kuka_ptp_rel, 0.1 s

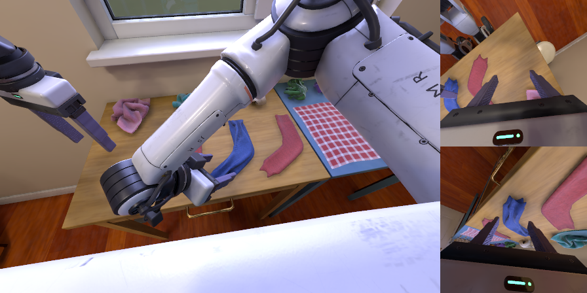R joints 105 -15 -112 107 -90 103 -12, 344 -36 878, 42 -54 -73, 77 63 -2, 80. L joints 101 60 -87 111 99 -100 29, 415 277 967, 0 0 -100, 41 91 0, 90. Torso joints 317. Base. Head -8 55. Camera 141 -10 1275, 57 -8 -82, -14 -99 0

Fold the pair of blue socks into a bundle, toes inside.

R: PTP_REL {A1 -0.97, A2 -0.96, A3 0.33, A4 -0.73, A5 -0.15, A6 1.34, A7 1.24}
R: GRIP(78.5)
L: PTP_REL {A1 -0.01, A2 0.00, A3 0.02, A4 -0.81, A5 0.17, A6 -0.09, A7 -0.35}
SET_torso({t1 -0.9})
